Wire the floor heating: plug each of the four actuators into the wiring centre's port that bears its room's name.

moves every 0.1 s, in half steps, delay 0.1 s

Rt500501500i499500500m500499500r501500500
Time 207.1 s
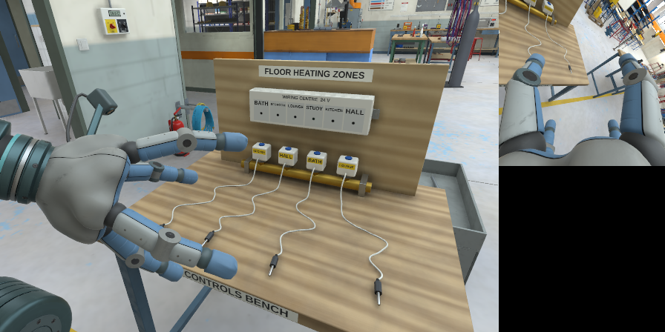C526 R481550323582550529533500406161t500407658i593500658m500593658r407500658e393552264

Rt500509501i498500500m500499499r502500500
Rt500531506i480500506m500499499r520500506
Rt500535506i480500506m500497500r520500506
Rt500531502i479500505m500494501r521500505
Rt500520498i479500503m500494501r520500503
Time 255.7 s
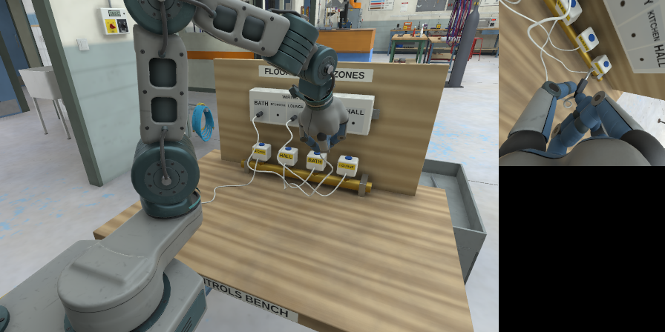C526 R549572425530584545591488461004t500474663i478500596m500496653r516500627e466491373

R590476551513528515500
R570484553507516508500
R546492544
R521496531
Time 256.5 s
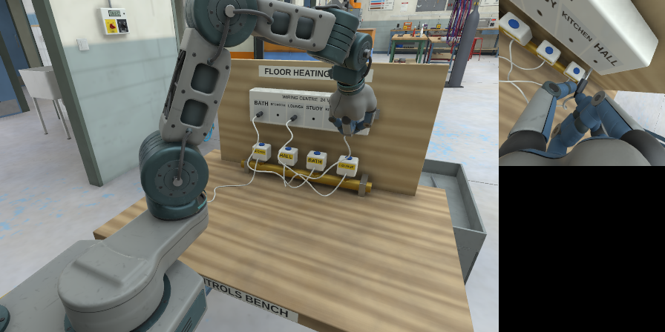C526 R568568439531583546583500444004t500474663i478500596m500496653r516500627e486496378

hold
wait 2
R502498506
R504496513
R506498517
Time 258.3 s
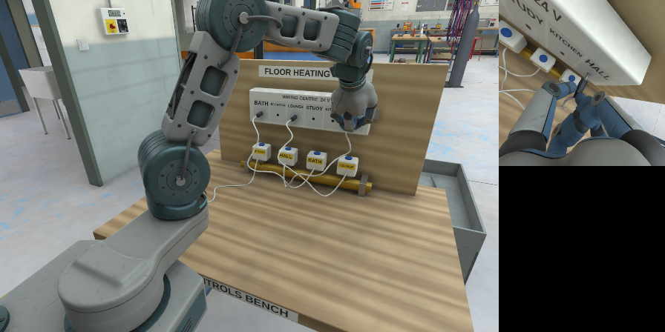C526 R571568446531583546583500444004t500474663i478500596m500497653r516500627e491499382

R498500501
hold
hold
hold
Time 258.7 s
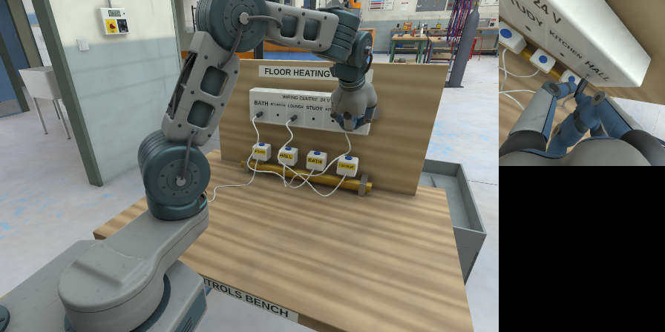C526 R571568446531583546583500444004t500474663i478500596m500497654r516500627e490499382

Rt500516493
Rt500524488m500490494
Rt500527487m500490495
Rt500527486m500490494
Rt500526486m500489494
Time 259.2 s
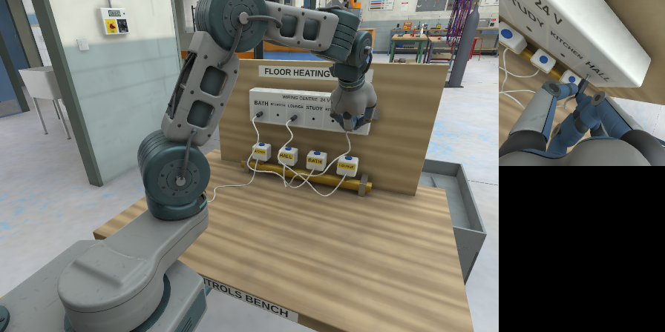C526 R570567446531583546583500445000t500481660i478500596m500500656r516500627e490498382

Rt500525484m500488493
hold
hold
hold
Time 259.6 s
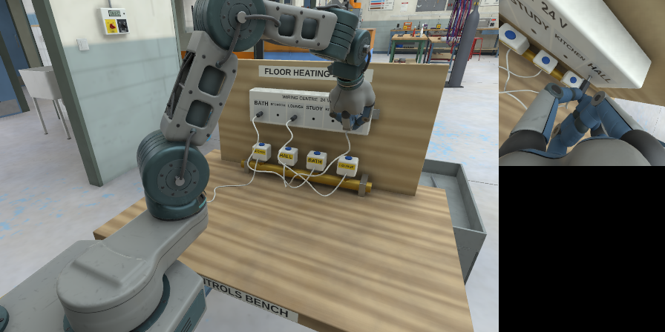C526 R570567446530583546584500445000t500488656i478500596m500502658r516500627e490498381

R508506506t500497503
R509506514t500496504
R509508522t500495504m500488493
R512510532t500497503m500490495
R516510537t500498502
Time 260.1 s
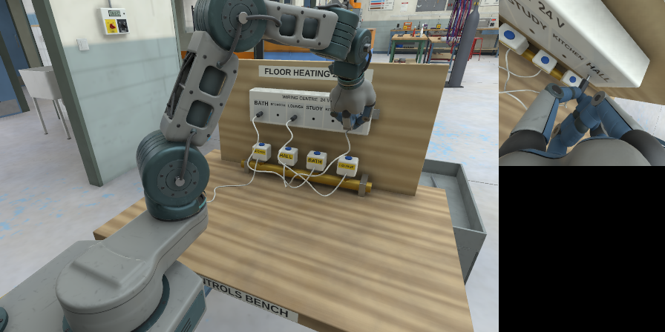C526 R570567446530584546583501444000t500485658i478500596m500500657r516500627e491499382

R518510542t500499501
R518512542
Rt500501498
Rt500502497
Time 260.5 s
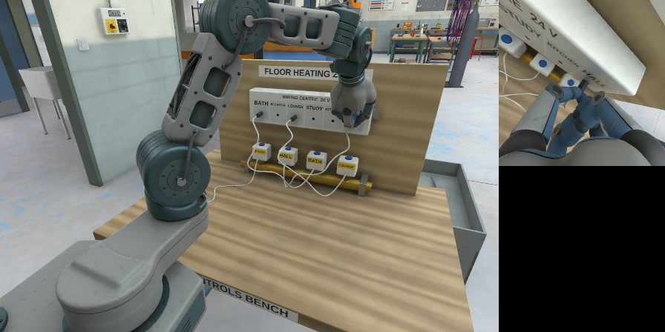C526 R571566449530584546583500444000t500486658i478500596m500499657r516500627e492500384

Rm500491495
R508512525t500504497
R509506529t500506498
R512502532t500508499
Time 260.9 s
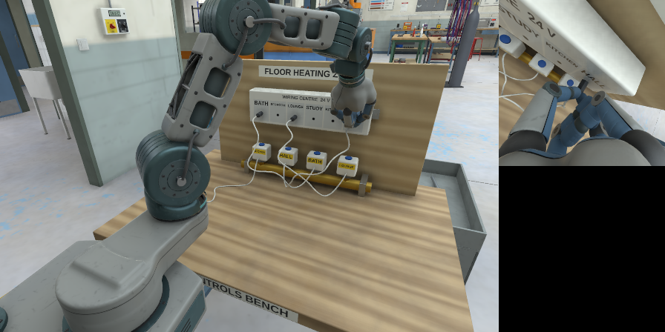C526 R572566449530584545583500444000t500484657i478500596m500499657r516500627e493500384

R512502530
Rt500501500
hold
R500508506
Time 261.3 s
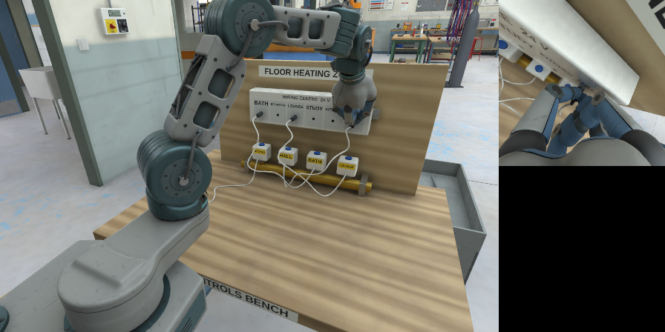C526 R573565453531583546583500444000t500485658i478500596m500500658r516500627e494501385

Rm500491495
R500508506
R499506504
R498504501m500491496
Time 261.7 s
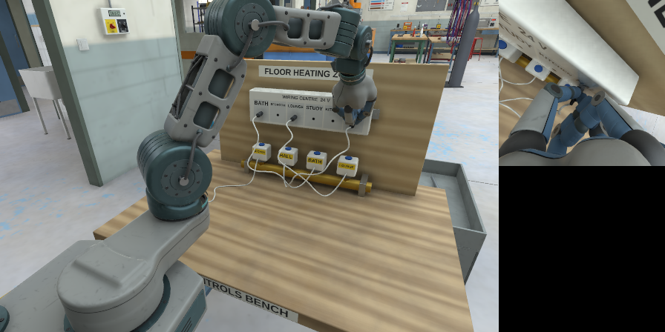C526 R573565452531583546583500444000t500484658i478500596m500499658r516500627e494501385

R497500497
R497500497
hold
hold
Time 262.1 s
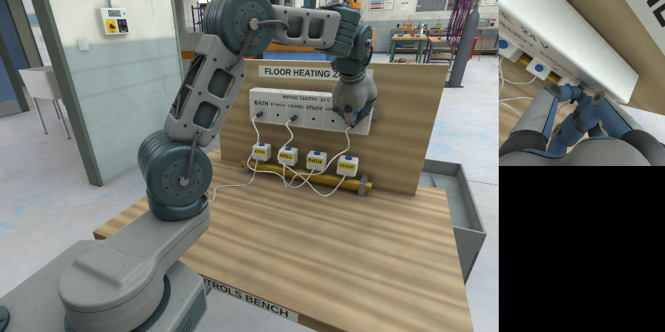C526 R573565452531583546583500444000t500484658i478500596m500499658r516500627e493501384

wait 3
Rt500491498m500507502
hold
Rt500489499
Rt500485500m500507501
Rt500487501m500507501
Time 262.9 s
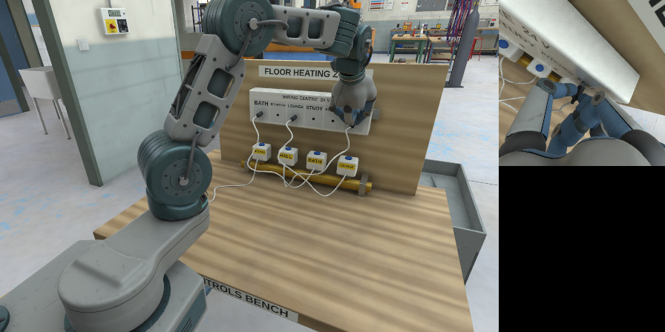C526 R573565452531583546583500444014t500473657i478500596m500505660r516500627e493501384

Rm500507501
Rm500501499
Rm500496497
Rm500494496
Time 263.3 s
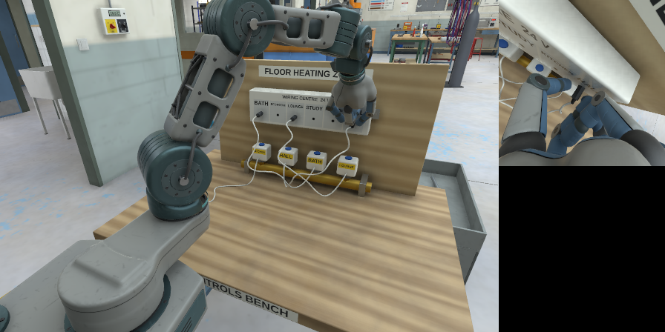C526 R573565452531583546583500444029t500462657i478500596m500510660r516500627e493501384

Rm500494496
Rm500495496
Rm500495496
R497498497m500496496
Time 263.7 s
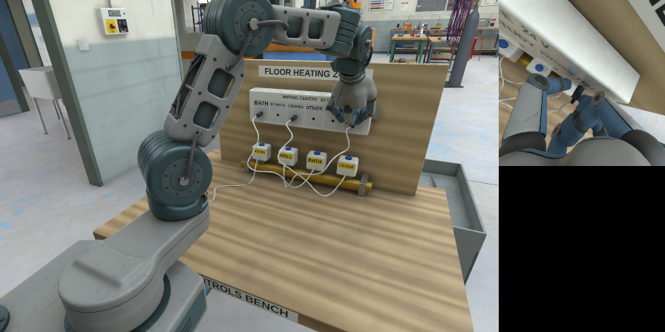C526 R573565452531583546583500444023t500462657i478500596m500503655r516500627e493501384

R482492485m500496496
R463486472497498499500m500496496
R429488464490488495500m500496496
R403500462480476492500m500496496
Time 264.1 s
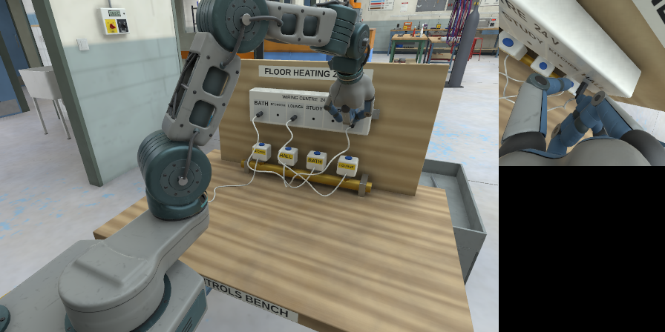C526 R568563448531584545584499445018t500462657i478500596m500498650r516500627e485496381

R395512467469462489500m500496496
R398518472460450488500m500496496e423488502
R404522477456446489500m500496495
R403522481455444491500
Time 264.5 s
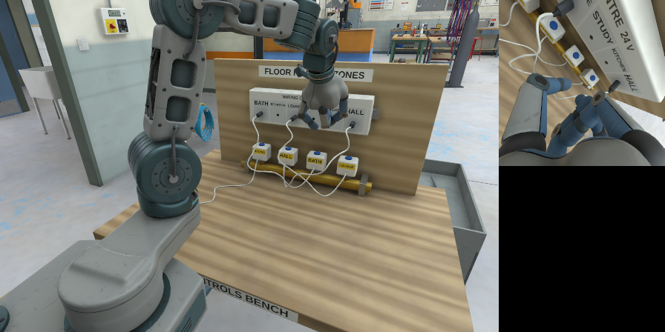C526 R547566441527590535595482474016t500462657i478500596m500497648r516500627e468493380

R404524483454442496500m500496495
R402528484456442500500m500495494
R398530483456442502500
R395532482458440505500
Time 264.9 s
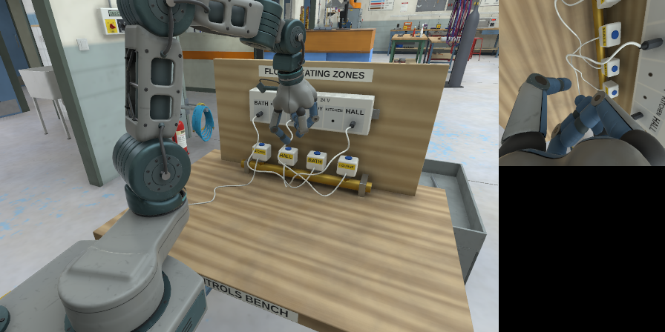C526 R526572437519597515595478521016t500462657i477500596m500496646r516500626e458492381

R394534484461440509500m500495496
R394538484462440512500
R392538485463440514500
R392540485464440518500
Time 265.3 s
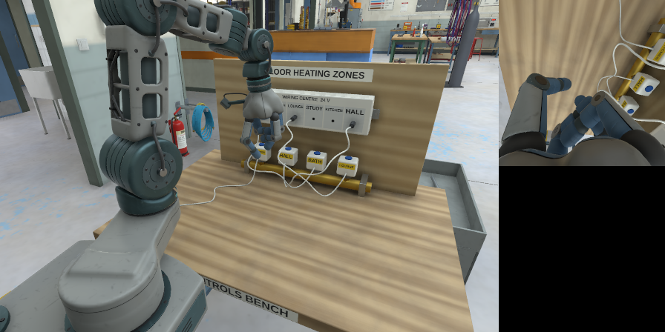C526 R504579432511599495577495564016t500462657i478500596m500496645r516500626e452492384

R393542487467440521500
R394542486468440525500
R398542485469442529500
R401544486472444530500
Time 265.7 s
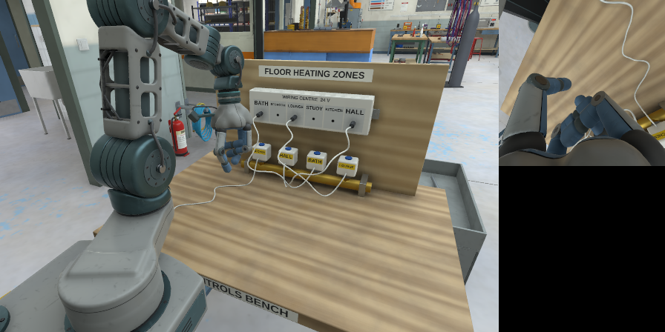C526 R481588429503597475541522588016t500462657i478500596m500496645r516500626e449493390

R405544487473444534500
R408544488474444538500
R414544488478446541500
R418544489480448542500
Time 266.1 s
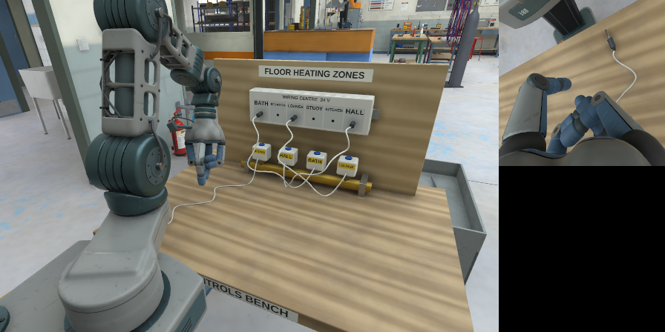C526 R461597425494589455495545589016t500462657i477500596m500496645r516500626e447497400

R418546489481450546500
R418552489483452545500
R420558488490458541500
R426562486496468533500
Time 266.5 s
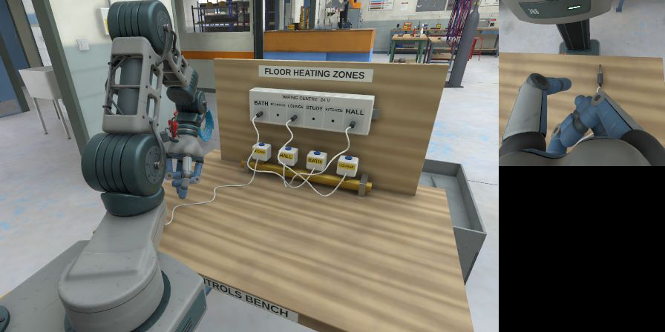C526 R445605422488580441454548575016t500462657i477500596m500496645r516500626e446502410

R448554488499484521500
R472542492
R491522497
hold
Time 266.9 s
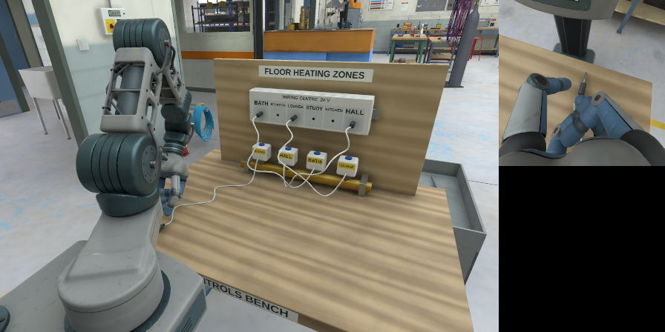C526 R433617420484576437436541565016t500462657i477500596m500496645r516500626e443509419

R500500500502500499500
hold
hold
R493516504500498500500
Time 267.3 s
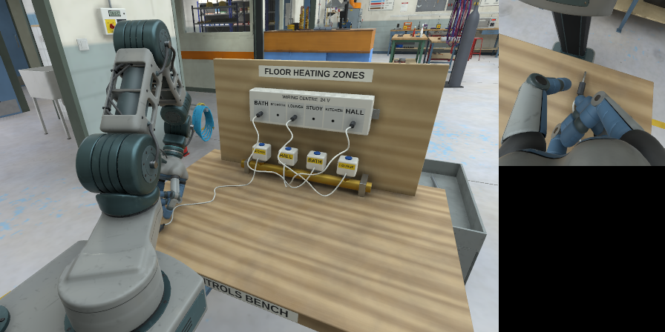C526 R433617420484576437436541565016t500462657i477500596m500496645r516500626e442509418

R485532507500494500500
R482542504500492500500
R484540497502494499500
R491532490502496499500
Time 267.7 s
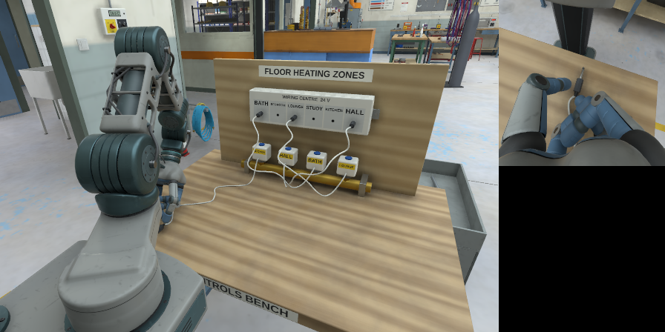C526 R431624420487576436434541563016t500462657i477500596m500496645r516500626e440514423

R495522491
R498512494
Rm500494495
hold
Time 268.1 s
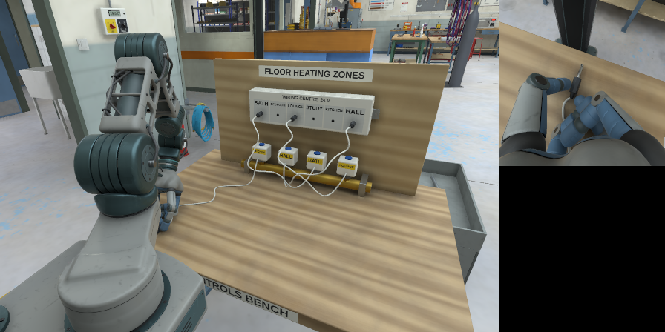C526 R430628419488577437433541562015t500462658i478500596m500495644r517500626e439515424

Rm500495496
Rt500511500
Rt500509503
Rt500508503
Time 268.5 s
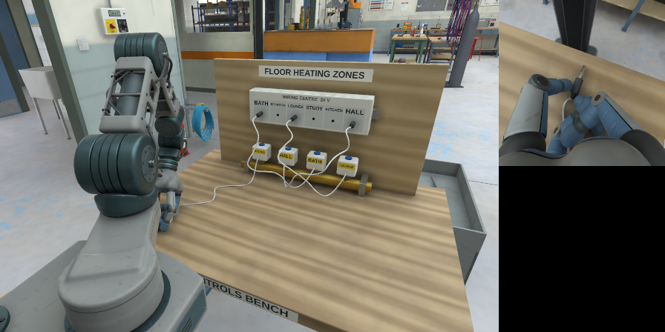C526 R429628419488577437433541562010t500467658i478500596m500495644r517500625e439515424

Rt500509502
Rt500510501
Rt500512499
Rt500517496
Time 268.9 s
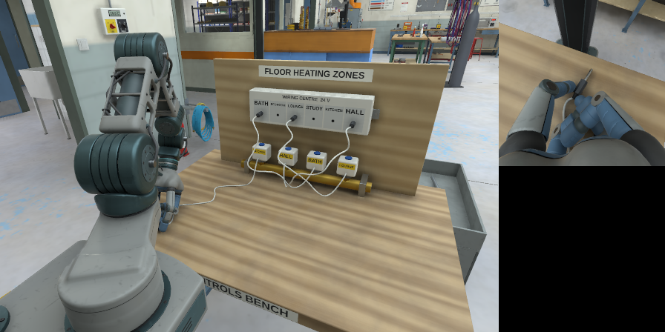C526 R430627419489576436433542561006t500472663i478500596m500496645r516500626e439515424

Rt500523491
Rt500526489
Rt500525489
Rt500524489
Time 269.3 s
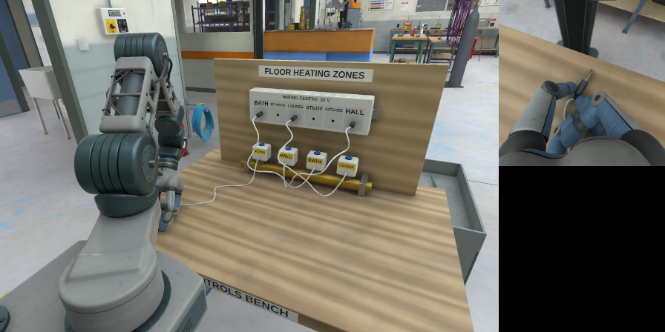C526 R430627419489575435433543561005t500475662i478500596m500498646r516500627e439515424

hold
Rm500492494
Rm500492494
R494510502
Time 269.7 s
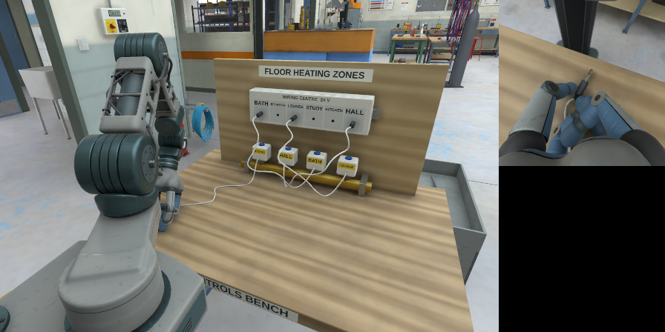C526 R430627418489575435433543561005t500475661i478500596m500499647r516500627e439515424

R494506502
R496498506
R498488507
R504474513m500489492
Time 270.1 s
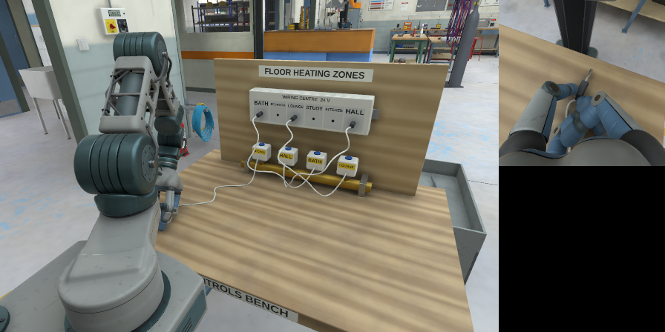C526 R430626419489576436433541562005t500480660i477500596m500503649r516500627e439514423

R510462518m500485489
R512462523t500518491m500483487
R510468524t500519490m500482486
R506480517
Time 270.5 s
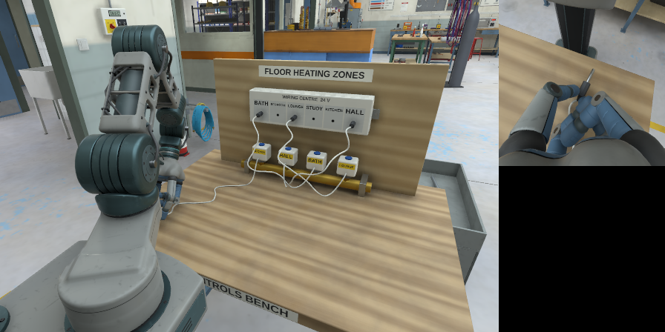C526 R432618424488577437433541562004t500481659i477500596m500504650r516500627e440511421

R502492506
hold
R500500500
R502498499
R508484499501504497500
R519466500504508492500
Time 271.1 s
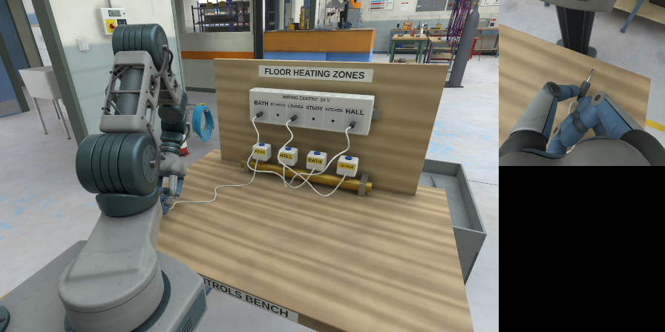C526 R432617424488577437433541562004t500481659i477500596m500504650r516500627e441510420

R534454500508518480500
R546452498514530466500e493452439
R552458498518542458500e490452432
R552462498520546458500e490458432
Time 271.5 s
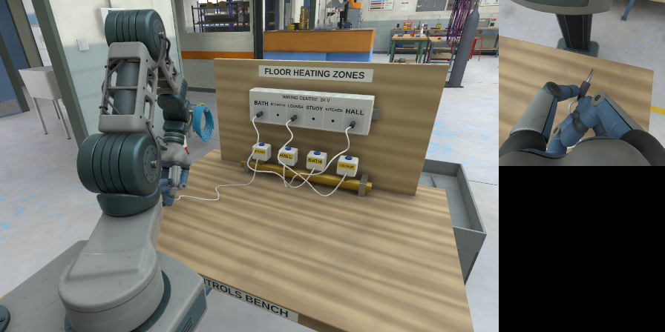C526 R440608425492583445452545576004t500481659i477500596m500504650r516500627e440501408

R556466498522548459500
R559466500523550461500
R563468498522552465500
R565468500523552467500
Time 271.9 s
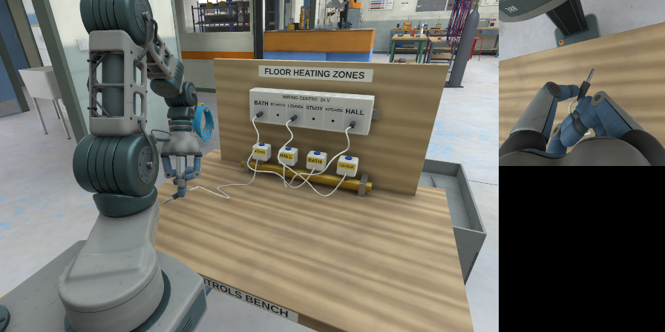C526 R450601425499591460490540591004t500481659i477500596m500504650r516500627e440495397

R570468500525554469500
R572468502529554472500
R576468500529554474500
R578468502529556478500
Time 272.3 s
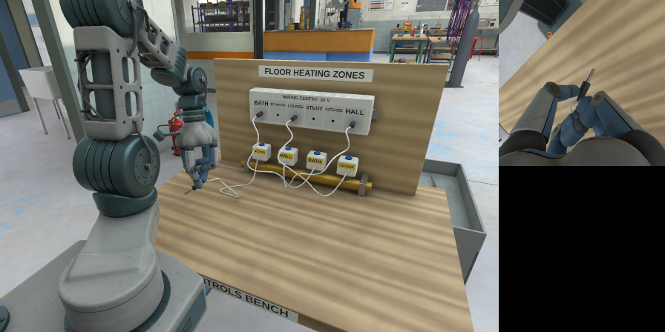C526 R467594425508597479539516591004t500481659i477500596m500504650r516500627e439491382

R578470502530556482500
R579470504532556483500
R581470503533556485500
R582470505534556489500
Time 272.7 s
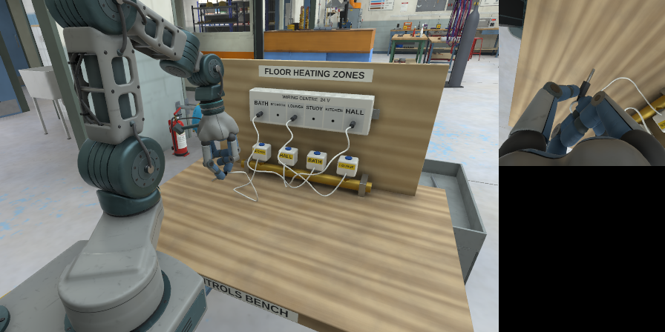C526 R482588426515599494570494571004t500481659i477500596m500504650r516500627e439491376

R584472506535556493500
R584474506538554494500
R582474507539554496500
R580474507540554500500
